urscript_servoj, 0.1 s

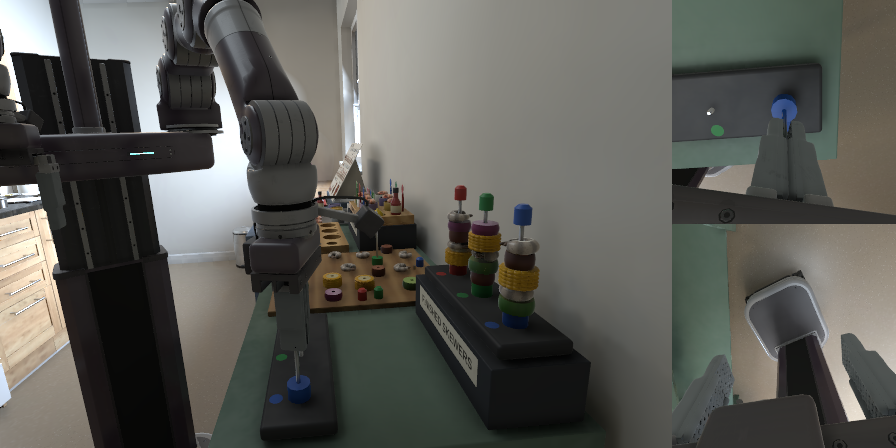R joints -17 10 31 125 0 15 32, 309 -115 230, 0 0 -100, -26 -97 0, 94. L joints -5 70 11 55 0 44 -131, 583 144 101, 0 0 -100, 70 -72 0, 5. Torso joints 889. Base. Camera 921 -23 317, -81 55 -23, 57 82 -4
servoj([-0.2908, 0.1680, 0.5389, 2.1760, 0.0007, 0.2576, 0.5509]) # right
rq_move(0) # right
servoj([-0.0878, 1.2272, 0.1855, 0.9634, -0.0042, 0.7683, -2.2809]) # left
rq_move(243) # left
set_torso([0.889])
set_base([0.000, 0.000, 0.0000])

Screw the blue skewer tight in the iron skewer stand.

servoj([-0.0852, 1.2418, 0.1775, 0.9414, 0.0039, 0.7933, -2.7877]) # left
rq_move(255) # left
set_base([0.000, 0.000, -0.0003])
